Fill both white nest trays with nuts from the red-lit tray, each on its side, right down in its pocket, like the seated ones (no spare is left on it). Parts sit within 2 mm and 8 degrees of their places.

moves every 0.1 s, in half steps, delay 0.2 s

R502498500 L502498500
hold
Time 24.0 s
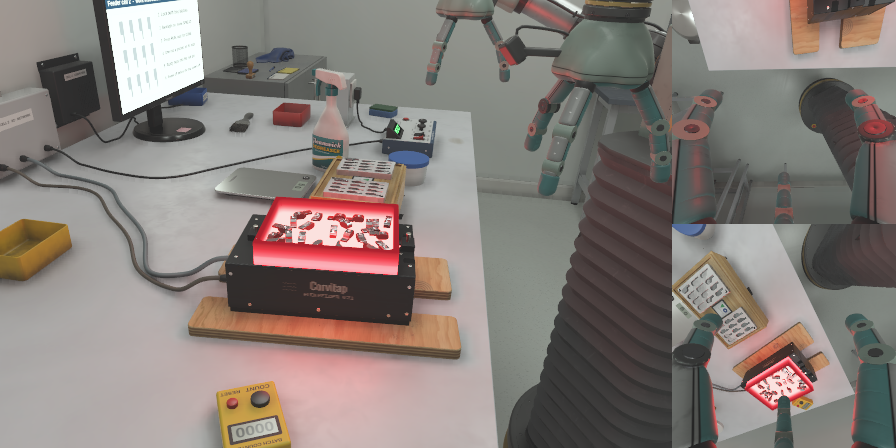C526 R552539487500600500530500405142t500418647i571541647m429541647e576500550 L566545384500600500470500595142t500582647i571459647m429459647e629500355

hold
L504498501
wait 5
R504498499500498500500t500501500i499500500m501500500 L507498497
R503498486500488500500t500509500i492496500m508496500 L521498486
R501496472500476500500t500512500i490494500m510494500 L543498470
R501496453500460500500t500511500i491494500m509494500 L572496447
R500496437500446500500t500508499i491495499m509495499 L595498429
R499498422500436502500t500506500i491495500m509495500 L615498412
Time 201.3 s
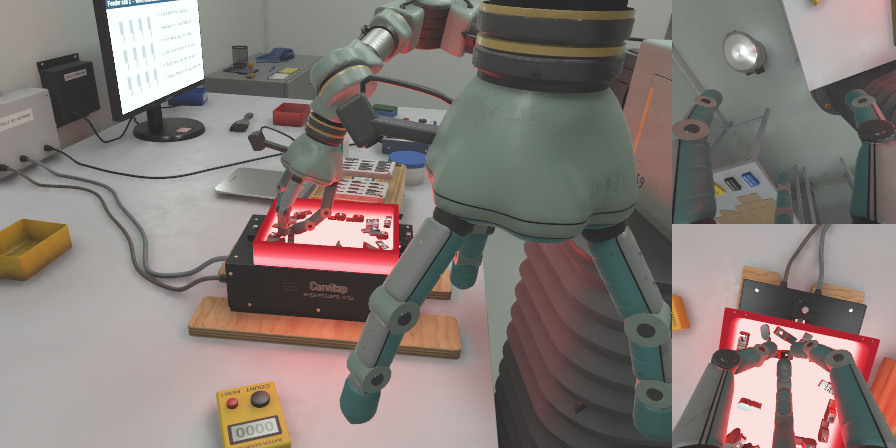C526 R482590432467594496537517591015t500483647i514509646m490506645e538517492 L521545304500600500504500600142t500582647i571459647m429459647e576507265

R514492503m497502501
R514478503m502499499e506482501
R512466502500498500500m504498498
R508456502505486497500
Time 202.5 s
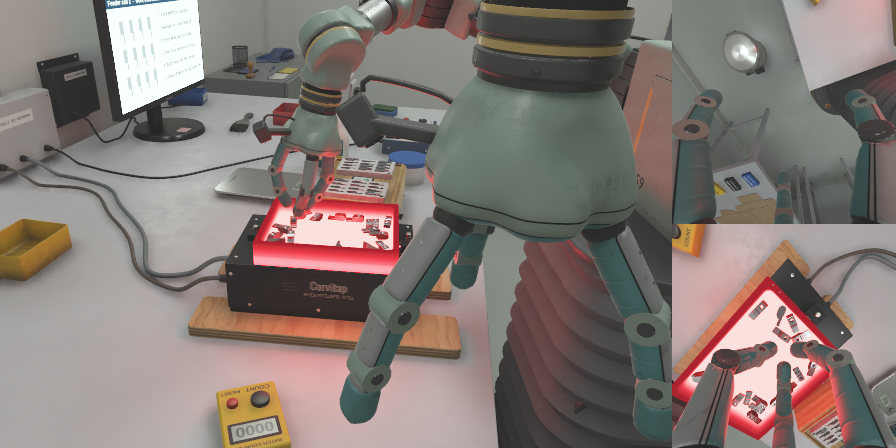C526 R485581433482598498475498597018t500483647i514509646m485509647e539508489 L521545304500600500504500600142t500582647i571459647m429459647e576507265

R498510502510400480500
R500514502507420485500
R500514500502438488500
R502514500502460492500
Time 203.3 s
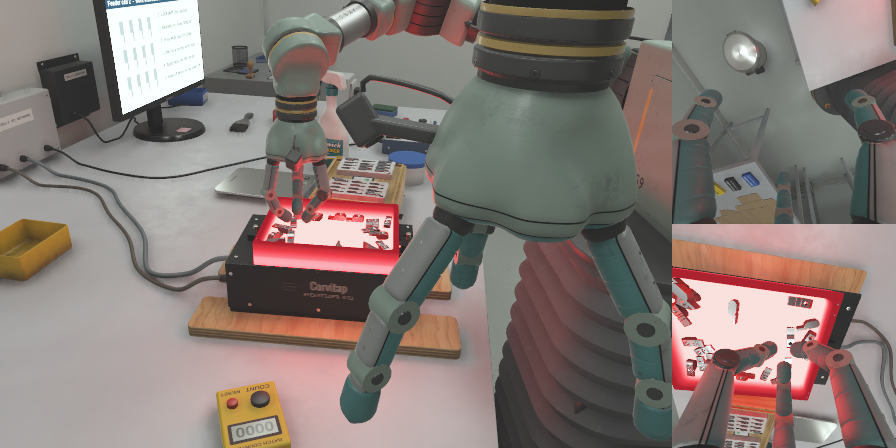C526 R484585433500600500411500546018t500483647i514509646m485509647e535510481 L521545304500600500505500600142t500582647i571459647m429459647e576507265

hold
R500498502501488506500
R498498502499476514500
R492496500501458527500
R489496502503444535500
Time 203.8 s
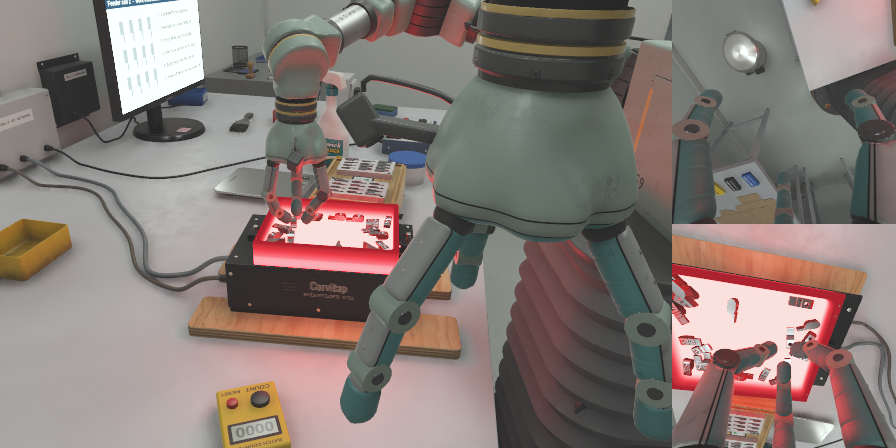C526 R484586433499600500410499544018t500483647i514509646m485509647e535510481 L521545304500600500505500600142t500582647i571459647m429459647e576507265

R485494501508432544500
R486498499512430545500
R490512500510446534500
R496526499
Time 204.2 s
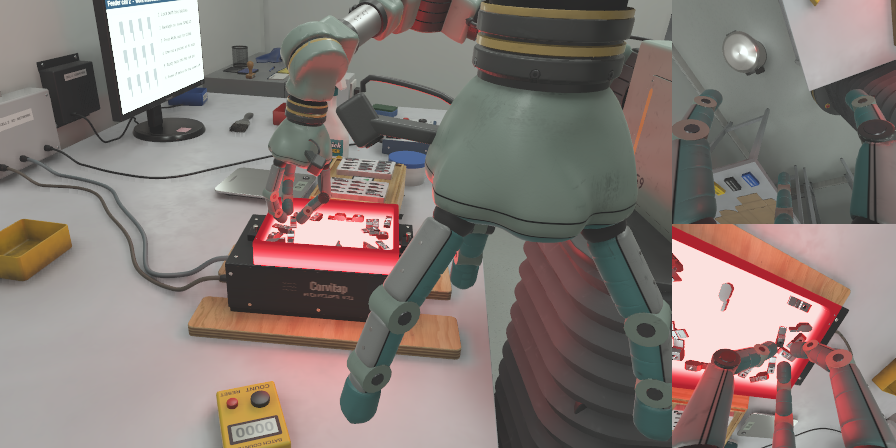C526 R482585433482598499403482517018t500483647i514509646m485509647e537509485 L521545304500600500504500600142t500582647i571459647m429459647e576507265

R500530502
R502528500
R506516501
R510508502
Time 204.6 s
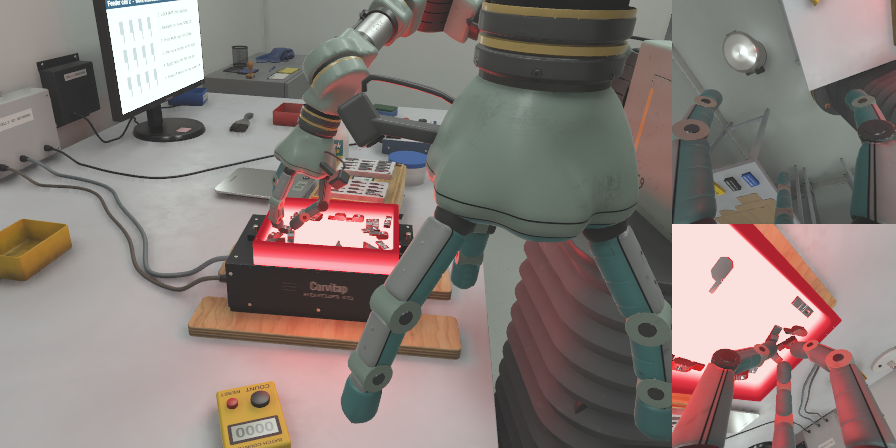C526 R480588433468595498406468494018t500483647i514509646m485509647e538510488 L521545304500600500504500600142t500582647i571459647m429459647e576507265

R513506505
R513504505t500496502
R516504503t500494502
R518502503t500492503
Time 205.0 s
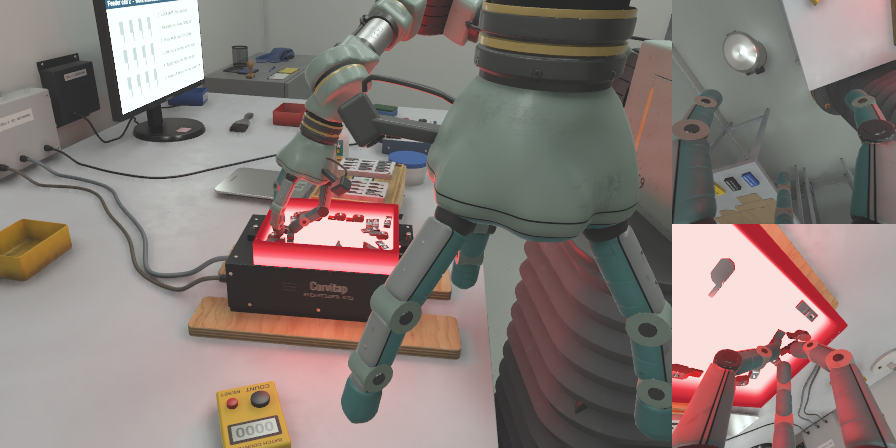C526 R480590432467594498406467493015t500487645i514509646m485509647e538510488 L521545304500600500504500600142t500582647i571459647m429459647e576507265

R518504503t500491504
R515502505t500492504
R514496503t500501500
R516488503
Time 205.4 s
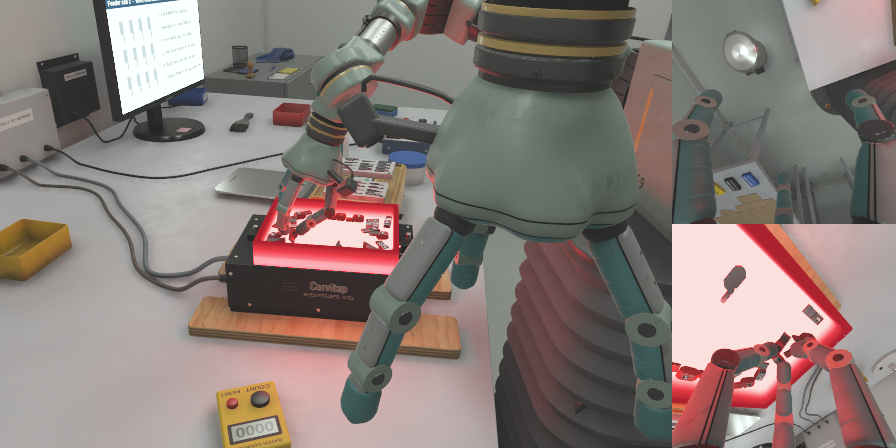C526 R483591433468595498406468493019t500481647i514509646m485509647e538510489 L521545304500600500504500600142t500582647i571459647m429459647e576507265

R516476503
R512466502
R506454503497508495500
R502448502496518489500
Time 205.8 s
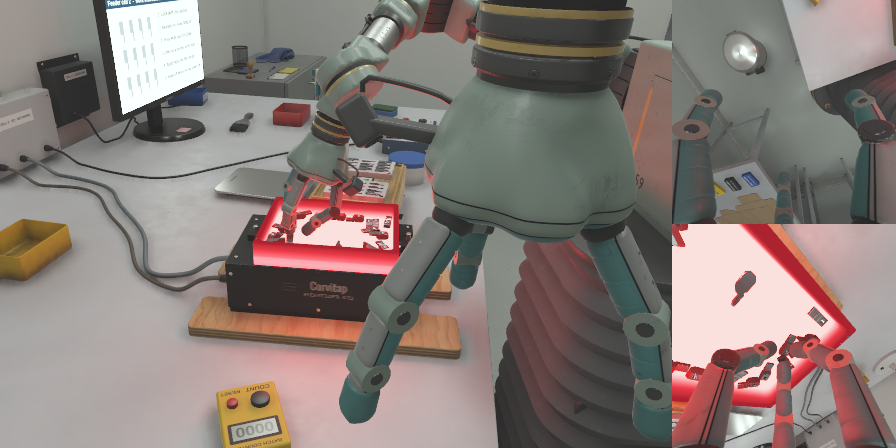C526 R485590433468595498406468493019t500482647i514509646m485509647e539509490 L521545304500600500505500600142t500582647i571459647m429459647e576507265

R498452502492538476500
R498464500490556467500
R496482501489566461500
R496500501491566462500
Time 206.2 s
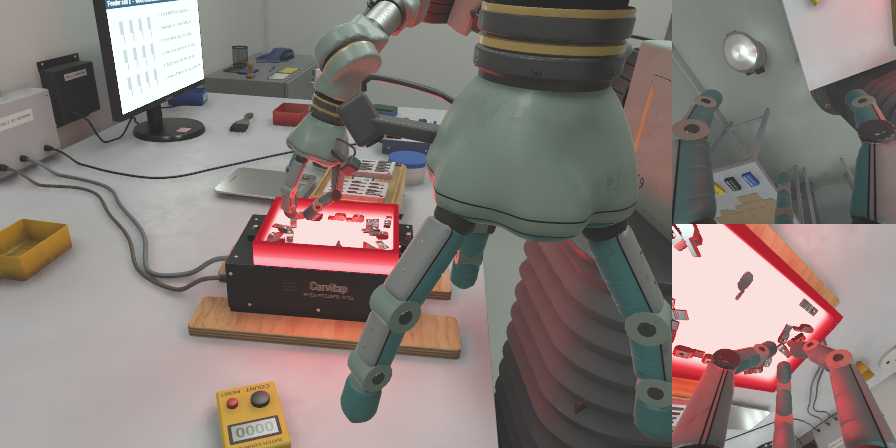C526 R485583433473596499404473502019t500482647i514509646m485509647e540505489 L521545304500600500504500600142t500582647i571459647m429459647e576507265

R496516501496556467500
R498526500499542475500
R502524502499526485500
R504518503500514492500
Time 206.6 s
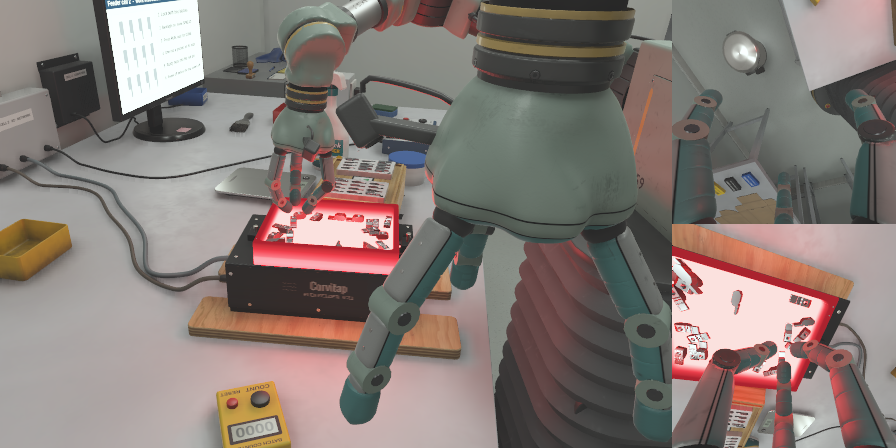C526 R484582433493600500408494538019t500482647i514509646m485509647e537507483 L521545304500600500504500600142t500582647i571459647m429459647e576507265

hold
R502502502
hold
hold
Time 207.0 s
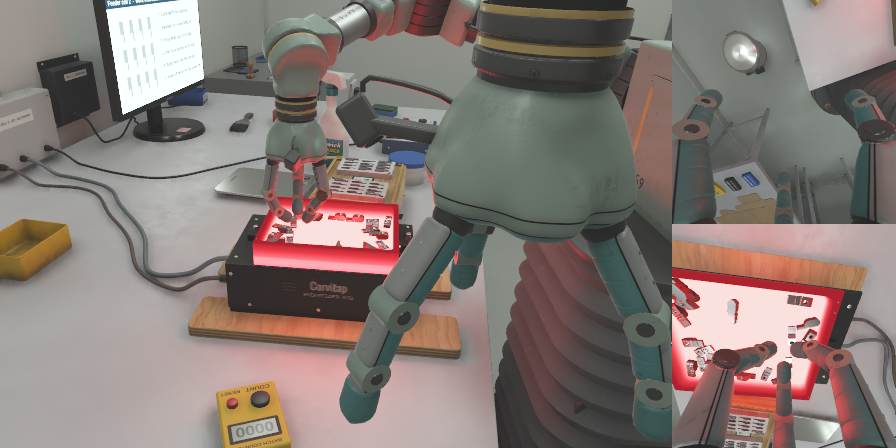C526 R485585433500600500412500548019t500482647i514509646m485509647e535510481 L521545304500600500505500600142t500582647i571459647m429459647e576507265

hold
R500498500500488508500
R496498501499474516500
R492496500501454527500
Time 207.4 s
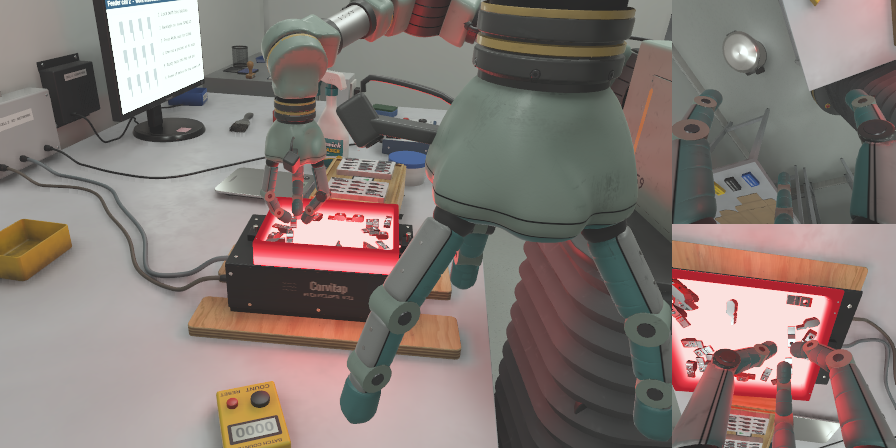C526 R484585433500600500412500548019t500482647i514509646m485509647e535510480 L521545304500600500504500600142t500582647i571459647m429459647e576507265

R488496500503440535500
R484496499510426545500
R484498499512424545500
R488510498510442534500
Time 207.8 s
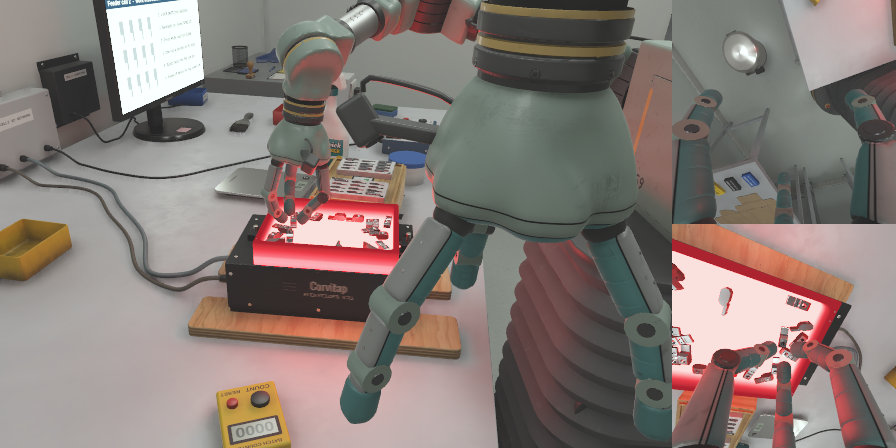C526 R482585433485599499404486524019t500482647i514509646m485509647e536509484 L521545304500600500504500600142t500582647i571459647m429459647e576507265

R494524499
R500530500502488509500
R502528500
R506518501
